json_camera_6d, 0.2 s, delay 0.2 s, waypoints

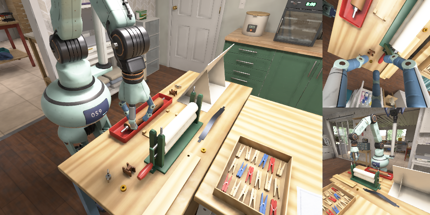R -81 41 601, -2 81 59, 83 34 -45, 41, tips 0 -29 146, 25 14 146, -24 14 146. Base. Camera 598, 2 -81 -58
{"arm": {"position": [-0.081, 0.041, 0.601], "rotation": [0.563, -0.479, 0.673, 0.826, 0.344, -0.446], "gripper": 0.041, "thumb": [0.000, -0.029, 0.146], "index": [0.025, 0.014, 0.146], "middle": [-0.024, 0.014, 0.146]}, "base": [0.000, 0.000, 0.000]}

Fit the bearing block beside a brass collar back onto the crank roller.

{"arm": {"position": [-0.132, 0.122, 0.625], "rotation": [0.572, -0.451, 0.685, 0.820, 0.353, -0.452], "gripper": 0.043, "thumb": [0.000, -0.030, 0.147], "index": [0.026, 0.015, 0.147], "middle": [-0.025, 0.015, 0.147]}, "base": [0.000, 0.000, 0.000]}
